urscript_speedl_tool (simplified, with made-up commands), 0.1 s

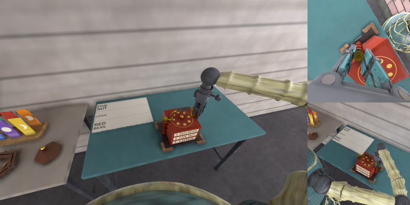R 270 506 499, 0 100 0, -67 0 -74, 25. Base. Head -10 41. Camera 696, 0 66 75, 100 0 0

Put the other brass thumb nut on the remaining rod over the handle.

speedl(in_tool([0.000, 0.000, 0.000, 0.00, 0.00, 1.94]), a=5)
rq_move(254)
set_base([0.000, 0.000, 0.00])
set_head([0.00, 0.00])
